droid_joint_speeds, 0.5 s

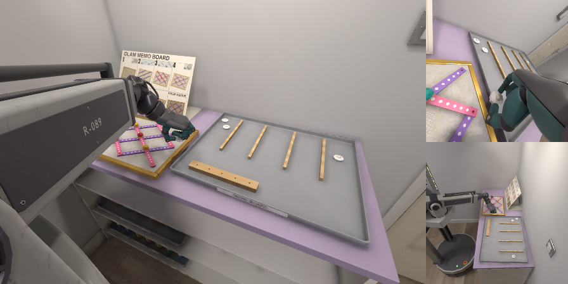R joints -35 77 32 -38 -72 89, 553 218 60, 1 0 -100, 72 -70 1, 8, tips 18 27 104, 17 68 105, 7 33 73, -8 29 67, -16 31 59. Torso joints 674. Base. Camera 132 -172 458, 69 42 -58, 51 -86 -1

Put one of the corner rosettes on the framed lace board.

[-0.32, -0.02, -0.044, 0.12, -0.55, 0.80, 1.00, 0.000, 0.000, 0.000, 0.000, 0.000, 0.000, 0.000, 0.000, 0.000, 0.000, 0.000, 0.000, 0.000, 0.000, 0.000, 0.000, 0.000, 0.000, 0.000]
